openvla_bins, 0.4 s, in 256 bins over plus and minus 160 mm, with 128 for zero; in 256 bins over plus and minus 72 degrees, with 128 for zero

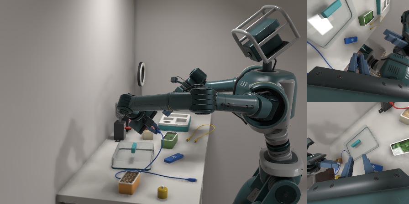R 58 47 1701, -66 75 2, 27 21 94, 27. L 9 112 1578, 52 50 69, 59 -80 14, 8. Base. Camera 666, 2 -97 -25

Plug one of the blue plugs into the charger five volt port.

129 132 71 110 142 141 64 112 119 141 128 100 121 0 128 128 128
